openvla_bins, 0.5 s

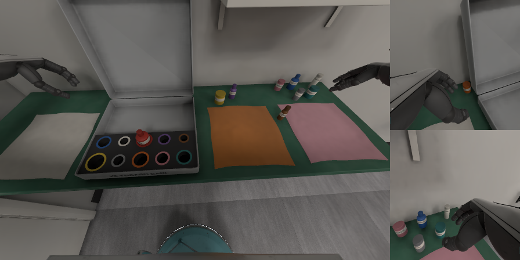R 509 -163 466, -40 17 90, 70 -57 42, 44, tips 15 17 125, 21 76 125, 4 76 125. L -395 -133 407, 49 44 75, 17 80 -58, 53, tips 15 -13 124, 21 -81 125, 4 -81 126. Base. Camera 373, 0 -59 -81

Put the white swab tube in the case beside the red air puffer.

152 98 161 128 136 139 118 128 128 128 128 128 128 128 128 128 128 128 128 128 128 128 142 128 128 128 128 128 128 128 128 128 128 128 128
